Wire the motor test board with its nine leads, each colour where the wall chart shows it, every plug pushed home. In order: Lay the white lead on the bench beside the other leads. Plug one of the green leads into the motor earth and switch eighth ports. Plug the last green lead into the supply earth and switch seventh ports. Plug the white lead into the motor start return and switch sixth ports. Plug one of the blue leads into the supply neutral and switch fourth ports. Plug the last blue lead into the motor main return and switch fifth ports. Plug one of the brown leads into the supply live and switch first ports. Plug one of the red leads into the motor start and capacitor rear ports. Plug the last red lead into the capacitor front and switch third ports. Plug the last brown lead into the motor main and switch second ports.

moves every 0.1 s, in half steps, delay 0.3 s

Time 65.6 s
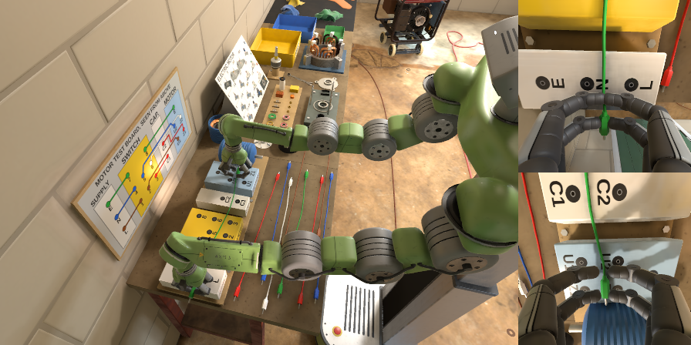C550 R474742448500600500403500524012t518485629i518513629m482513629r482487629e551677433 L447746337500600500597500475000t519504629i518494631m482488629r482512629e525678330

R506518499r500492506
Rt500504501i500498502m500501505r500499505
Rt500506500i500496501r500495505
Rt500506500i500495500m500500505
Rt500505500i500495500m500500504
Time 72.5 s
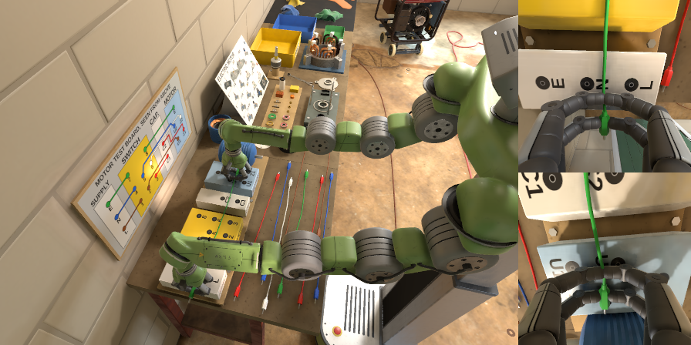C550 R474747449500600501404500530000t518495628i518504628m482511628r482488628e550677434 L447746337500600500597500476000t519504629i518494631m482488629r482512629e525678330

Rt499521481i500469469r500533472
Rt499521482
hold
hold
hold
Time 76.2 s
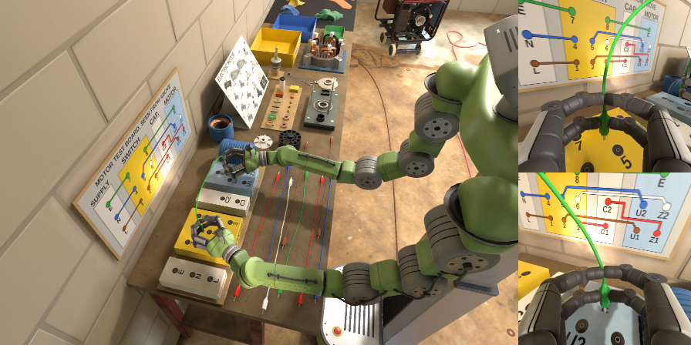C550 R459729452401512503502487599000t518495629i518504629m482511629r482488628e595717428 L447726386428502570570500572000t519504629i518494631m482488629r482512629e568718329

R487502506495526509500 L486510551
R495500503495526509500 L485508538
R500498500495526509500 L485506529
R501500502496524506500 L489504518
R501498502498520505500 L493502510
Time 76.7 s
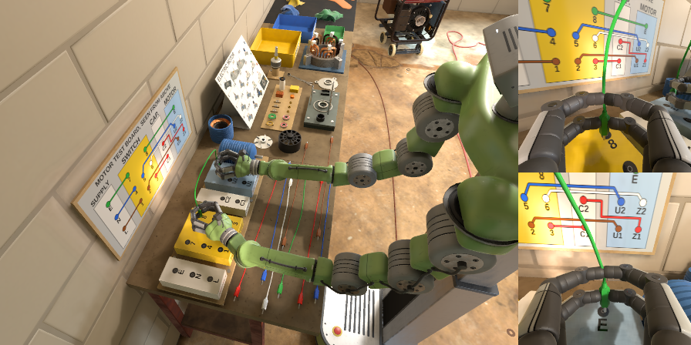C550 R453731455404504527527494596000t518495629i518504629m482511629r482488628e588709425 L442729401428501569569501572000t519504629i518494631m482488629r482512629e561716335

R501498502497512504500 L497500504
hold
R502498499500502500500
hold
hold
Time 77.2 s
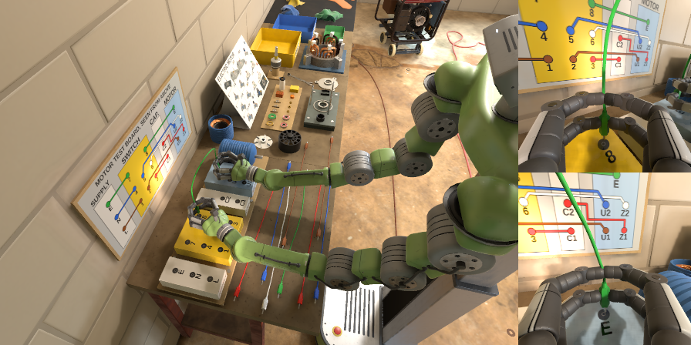C550 R453731456408501540540498592000t518495629i518504629m482511629r482488628e584705423 L440731404428501570570501572000t519504629i518494631m482488629r482512629e558715337

hold
hold
hold
L501498497
R502496499
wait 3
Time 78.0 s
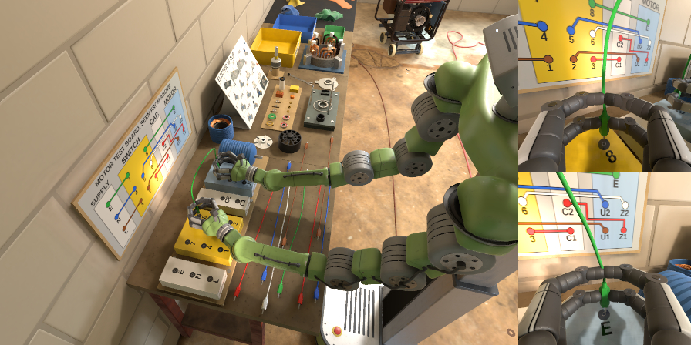C550 R453731456409501541541498591000t518495629i518504629m482511629r482488628e583705423 L440731404428501570570501572000t519504629i518494631m482488629r482512629e558715337

R502500499
R502504499 L504502500
R502508499498500501500 L504508498501500502500
R502512499 L504514498
R502516499 L502516499
R502516499 L503514501
R504514500499500498500r500534471 L504512498
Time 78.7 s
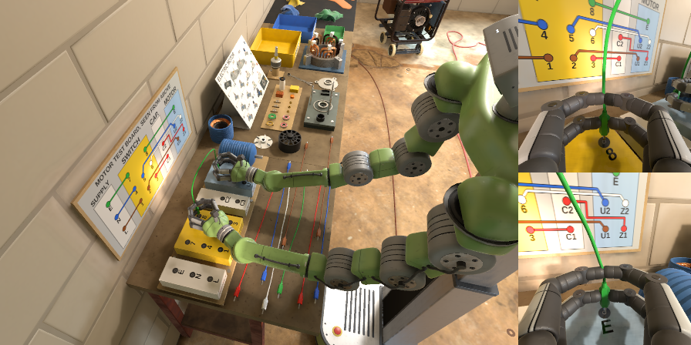C550 R453733456409501541541499591000t518495629i518504629m482511629r482488628e583706423 L440733403428500569569501572000t519504629i518494631m482488629r482512629e557715337

R504510500 L504510498
Rt501521481
Rm500466470
hold
hold
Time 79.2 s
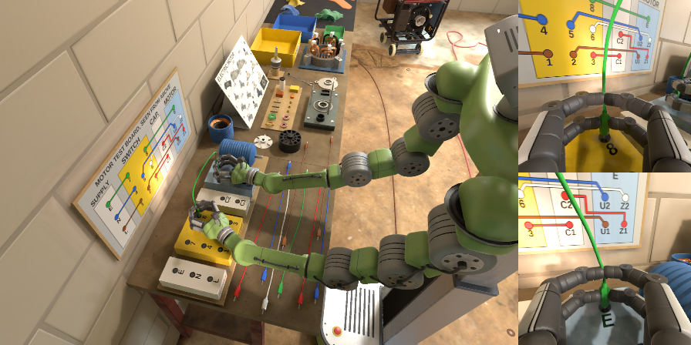C550 R453735456409502541541499591000t518495629i518504629m482511629r482488629e582707423 L440734404428500570570501572000t519504629i518494631m482489629r482512629e556715337

R504506500 L504504498
R504508500 L504508498
R504514500 L504514498
R506520499 L505520497
R508528498 L505528497
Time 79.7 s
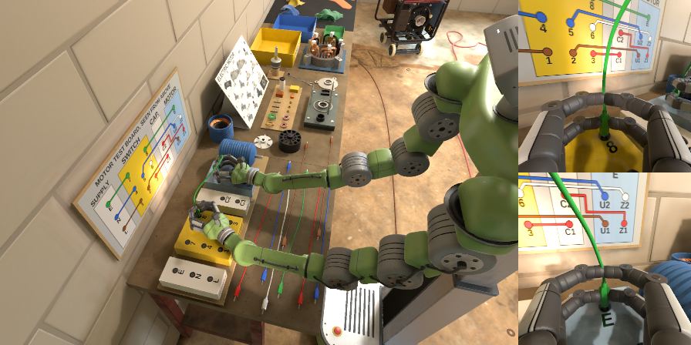C550 R453736456409502541541499591000t519495629i518504628m482511629r482487629e582707423 L440735403428500570570501572000t519504629i518494631m482489629r482512629e556715337

R508534498 L507536497
R508536498m500467469r500534469 L507540497
R508540498 L507540497t500477479r500466468
R508544498 L507542497
R511546499 L508544498i500535464
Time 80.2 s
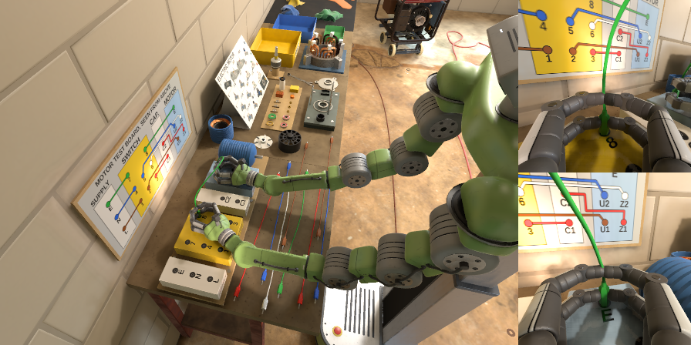C550 R453737456409500541541500591000t520495629i518504629m482511630r482487630e581708423 L441737403428498570570501572000t519504629i518494631m482488630r482512630e555714338

hold
Rm500467468
L507544497
hold
R508544498i500469470m500467469r500534469 L507542497i500534465r500466469
R506532499t499515487i500477480m500474478r500527478 L505530497t500485487i500526476m500527479r500473479
R504518500t499500497i500496495m500491493r500510493 L504516498t500501496i500506492m500510493r500490493
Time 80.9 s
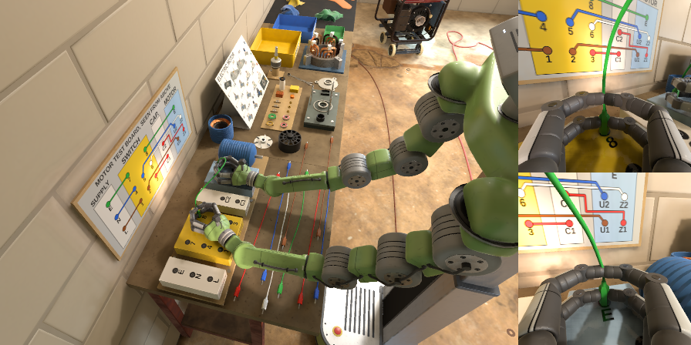C550 R453737456409499541541500591000t520495629i518504629m482510630r482487630e580709423 L441737403428497570570502572000t519504630i518494631m482488630r482512630e554714338

R502508499t499488502i500512502m500506500r500496500 L502508499t500512501i500490499m500495500r500505500
R502502499t500487503i500516503m500509501r500494501 L502500499t500514501i500486500m500493500r500507500
R503498501t500487502i500516502m500509501r500493501 Lt500513503i500485502m500491502r500508501
Rt500496500i500509501 L504490500t500505501i500493501m500495501r500505501
R508492498i500502500m500501500r500499500 L511492495t500500501i500499500m500499500r500501500
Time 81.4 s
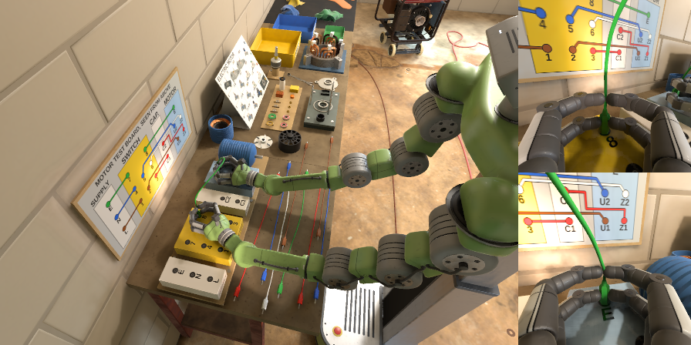C550 R453738456409502541541499591011t519485630i518512630m482515630r482485630e582708423 L441738403428501570570501572011t519515630i518487629m482485629r482515630e556715337

R509494496i500499500 L517492490t500498500
R509496496500498500500i500498500 L523492483498500501500i500501500m500501500r500499500
R511498495501496497500 L527492478497500499500
R511496495503492496500 L528492480492500497500
R512496497504490494500 L530492484489500496500
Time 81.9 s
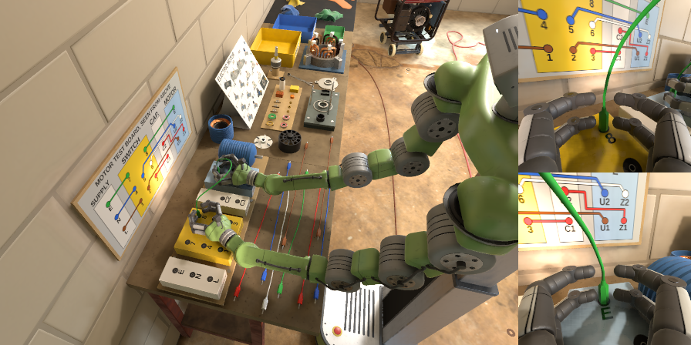C550 R454737455409502540540499592022t519481630i518519630m482519630r482481630e583708423 L443736401428501569569501572022t519519631i518481630m482481630r482519630e560717336

R514496498505488491500 L528490485488502497500
R515496495507484490500 L527492487485502496500
R515496495507482490500 L525492488484500494500
R516496497506482489500 L525492488484502494500
R516496497507480486500 L528492489481504493500
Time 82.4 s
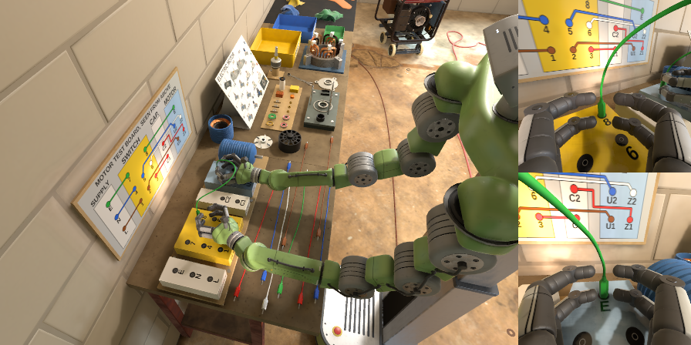C550 R457737454405507531530493595022t519481630i518519630m482519630r482481630e589708424 L450735397429510569570506571021t519518631i518481630m482482630r482518630e569719332

R519494498508480485500 L528492489479504492500
R523494498509478487500 L531490490478504490500
R525492497511476486500 L533490489478504490500
R529492500512476483500 L535490490477506489500
R531492501511476482500 L535490490477506489500
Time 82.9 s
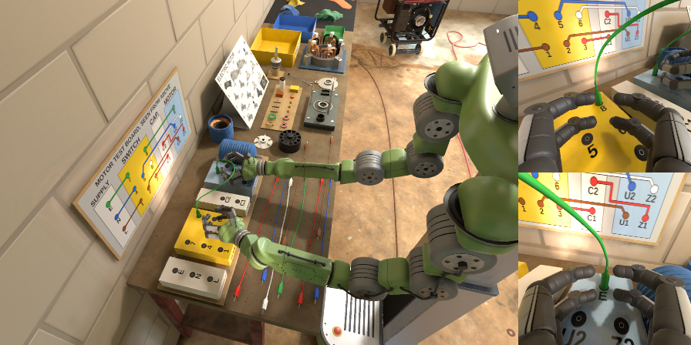C550 R461736453403518513510483598021t519481630i518519630m482519630r482481630e596709426 L458733394432528568573514567021t519518631i518481630m482482630r482518630e575716330

R532492503512476483500 L535490490477508489500
R533492504512476483500 L537490489477508489500
R536492505512476483500 L537490489477510489500
R538492506513476481500 L538492491477510489500
R540490510515476480500 L538492491476510487500
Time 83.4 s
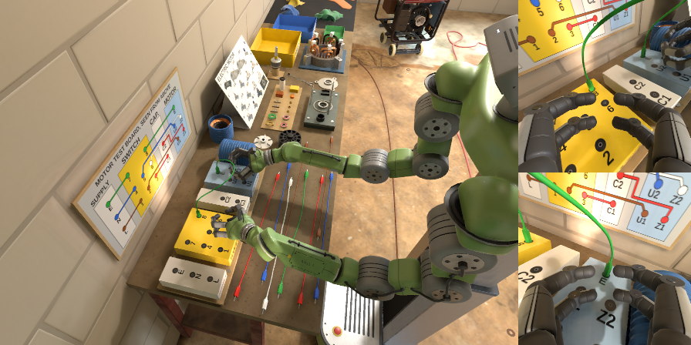C550 R470735453406533495485472595021t519481630i518519630m482519630r482481630e601707428 L467731391440549563578521559021t519518631i518481630m482482630r482518630e578712330

R543490513516476482500 L540492490476512487500
R547492516516476482500 L542492491476514487500
R549492519517476479500 L542494491478514486500
R552490522517476479500 L544494490478514486500
R555490523518476476500 L544494490476516487500
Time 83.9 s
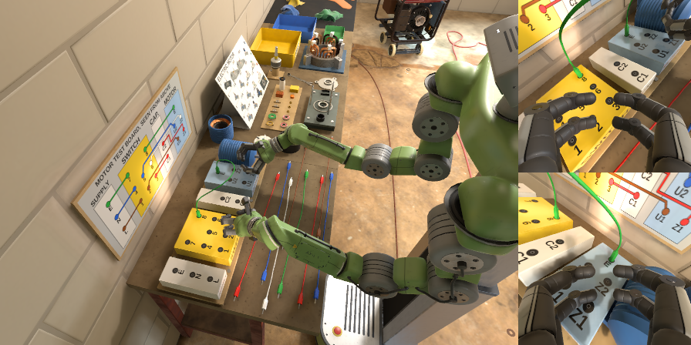C550 R481733456416551481459465584021t519481630i518519630m482519630r482481630e602704431 L478730388452568555586523545021t519518631i518481630m482482630r482518630e579708330

R560490525519476475500 L547494491476518487500
R562490529519476475500 L549494491476518487500
R568490532521476475500e491484518 L550496490474520486500
R572490537522476472500e494480516 L552498489474522486500e493484508
R579492542523478469500 L556500487474522486500
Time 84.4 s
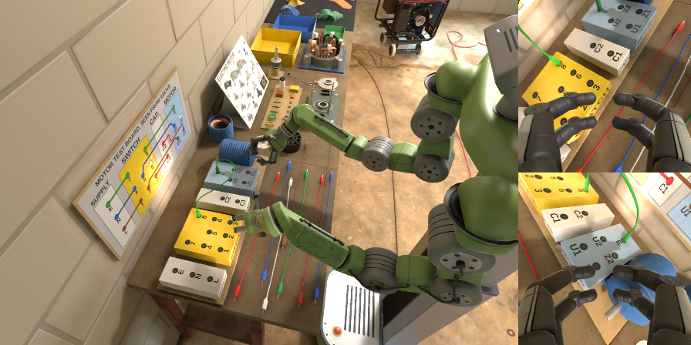C550 R499731463436573474432463564021t519481630i518519630m482519630r482481630e602698435 L492729384470585543595521525021t519518631i518481630m482482630r482518630e578703331

R586494544525478468500e497480512 L558504486474524486500e498492505
R593496547524478467500 L559506486472526487500
R598498549525480464500e501494511 L559508486472526487500
R602502549524484462500e503500505 L559512486473526489500
R604508549524486462500 L558520486474526488500
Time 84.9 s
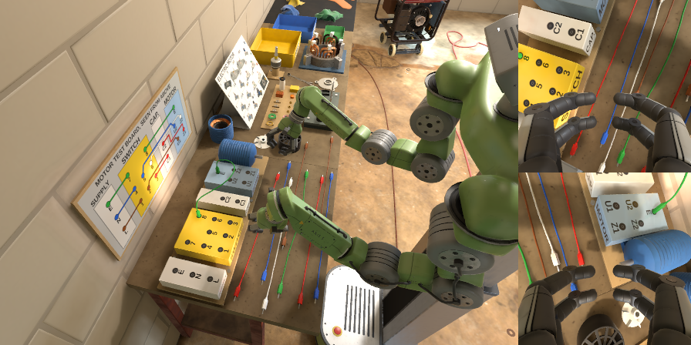C550 R524730476465592482412474540021t519481630i518519630m482519630r482481630e602693438 L507730380488597523599513499021t519518631i518481630m482482630r482518630e579699333

R598518540521488464500 L550524488477524489500
R584526529517490470500 L540526490481522491500
R556524516512494479500 L525520493487514495500
R530520504507498486500 L514512496492508497500
R512510497
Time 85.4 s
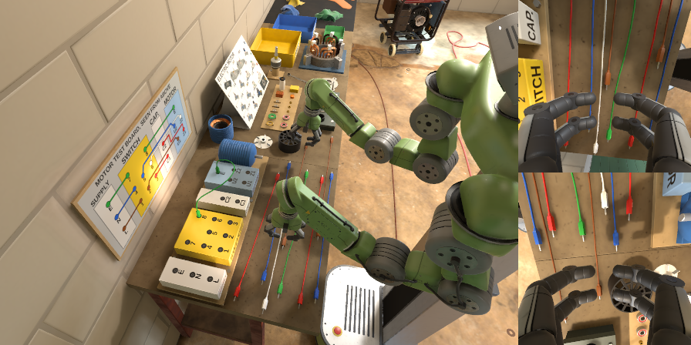C550 R548734487493600497404494527021t519481630i518519630m482519630r482481630e606693437 L520735376498600504597503478021t519518631i518481630m482482630r482518630e583696334

R503504496501500497500
R501500497
hold
hold
hold
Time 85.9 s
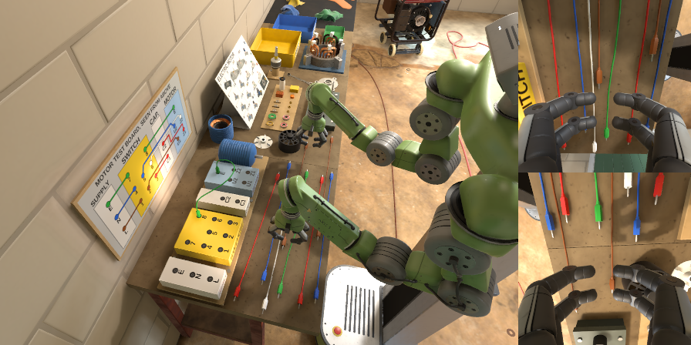C550 R552737487500600500403500526021t519481630i518519630m482519630r482481630e606695436 L521737376500600500597500474021t519518631i518481630m482482630r482518630e583696334

hold
R501500497
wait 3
B500504500
B499515500
B498530499
B498543499
B498551499
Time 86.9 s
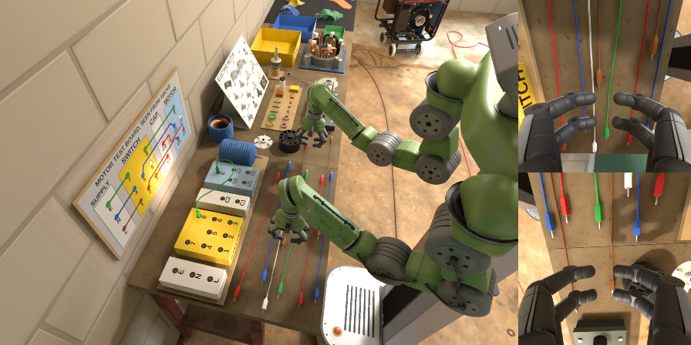C550 R552738487499600500403500526021t519481630i518519630m482519630r482481630e606695433 L521737375500600500597500474021t519518631i518481630m482482630r482518630e583696332

B498551500
B498545500
B498534499
B499518499
hold
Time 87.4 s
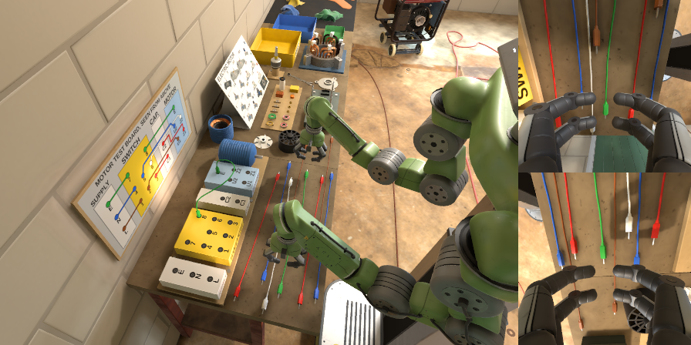C550 R547737460500600501403499526021t519481630i518519630m482519630r482481630e601695408 L516737349500600501597500474021t519518631i518481630m482482630r482518630e578696307

hold
hold
hold
hold
R499494489
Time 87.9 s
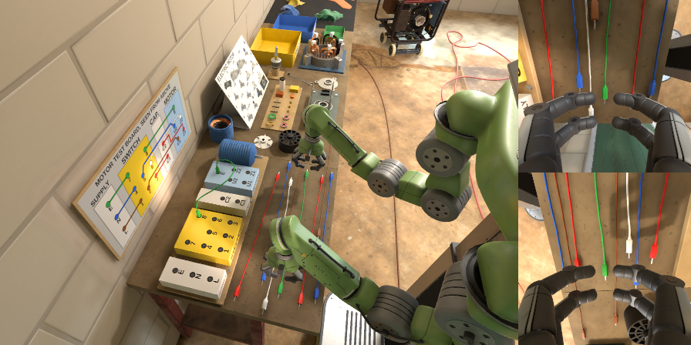C550 R546738457499600500404500526021t519481630i518519630m482519630r482481630e600695404 L515737345500600500596500474021t519518631i518481630m482482630r482518630e577696303

hold
hold
hold
hold
R502506499 L502508499
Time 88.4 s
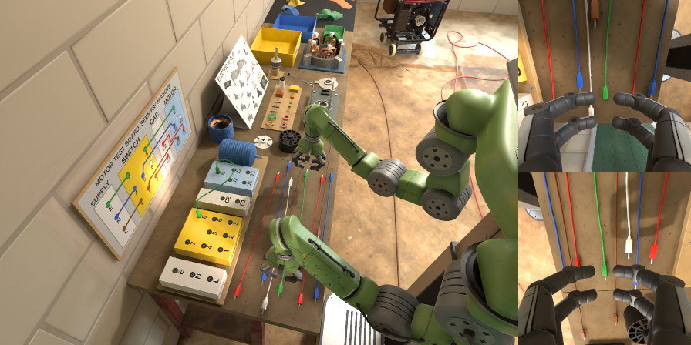C550 R546737455499600500403499526021t519481630i518519630m482519630r482481630e600695404 L515737344500600501597500474021t519518631i518481630m482482630r482518630e577696303

R501516497 L503518496
R501534497 L503536496
R502550499 L502552499
R503558501 L503558501
R503554501 L502556499498500501500
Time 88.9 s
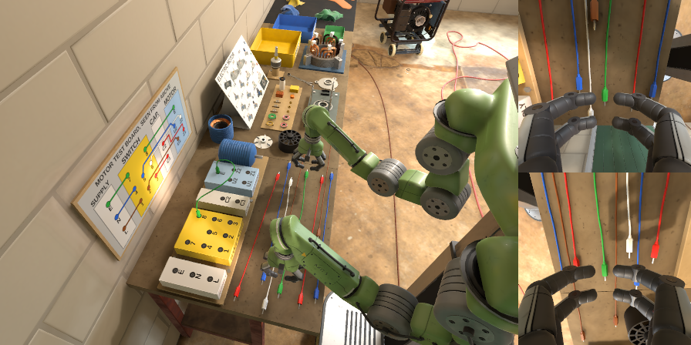C550 R546742456499600500404500526021t519481630i518519630m482519630r482481630e601697404 L515741344500600501596500474021t519518631i518481630m482482630r482518630e577699303

R504540498 L502542499
R503524496502500499500 L502524499
R501510497 L503510496
hold
L501500497
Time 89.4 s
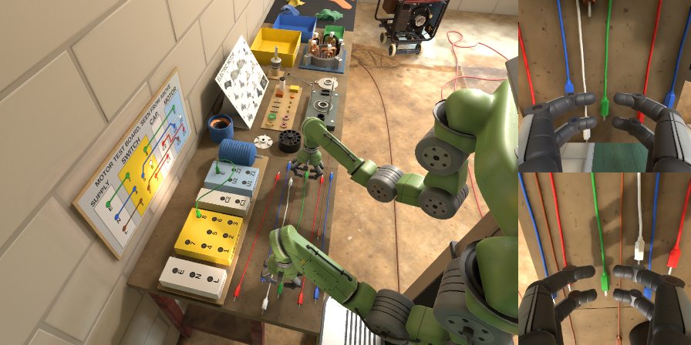C550 R546754456500600500403500526021t519481630i518519630m482519630r482481630e601703403 L515754345500600499596500474021t519518631i518481630m482482630r482518630e578705302

hold
hold
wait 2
L501500497
hold
hold
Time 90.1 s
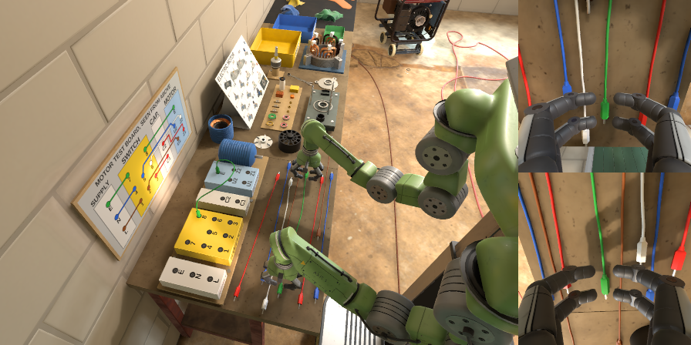C550 R546755456500600500404500526021t519481630i518519630m482519630r482481630e601703403 L515755344500600500596500474021t519518631i518481630m482482630r482518630e578705302

hold
R502502499501500502500 L502502499
R503508501500498504500 L503508501
R503516501501498506500 L504516503
R503524501502498508500 L503524501
R504528498502498508500 L502528499502500499500
R503526496503500505500 L502528499
R501518497 L502520499
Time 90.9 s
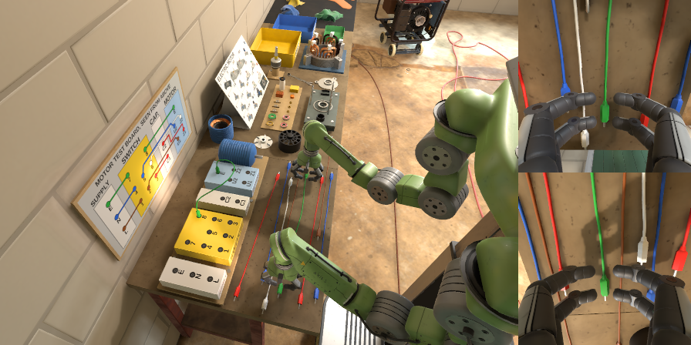C550 R546757457497600501403497525021t519481630i518519630m482519630r482481630e603706402 L515757345500600500596500474021t519518631i518481630m482482630r482518630e579706302

R500510500 L501512497
R502506499
Rt500500501r500500501
Ri500497499m500497499r500502500 L502504499
Rt500507497i500486493m500487493r500512494 Lt500496500i500505500m500504500r500495500
